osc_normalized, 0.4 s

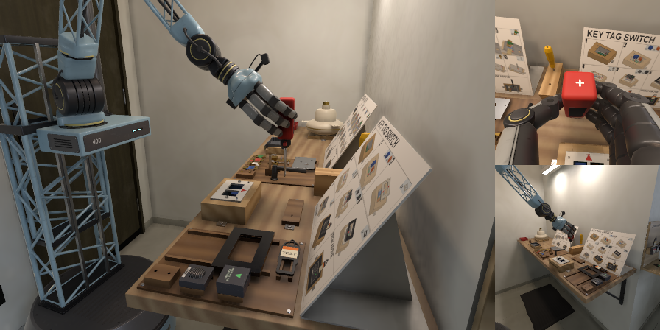R 825 -26 242, 78 10 -62, 15 -99 3, 36, tips 0 -32 175, 30 27 178, 0 27 178, -30 26 179. Base. Camera 1051 -843 384, -36 88 -30, 93 37 -1

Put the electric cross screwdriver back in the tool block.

[0.374, 0.416, 0.020, 0.001, -0.001, -0.031, 0.73, 0.000, 0.000, 0.000, 0.000, 0.000, 0.000, 0.000, 0.000, 0.000, 0.000, 0.000, 0.000, 0.000, 0.000, 0.000]
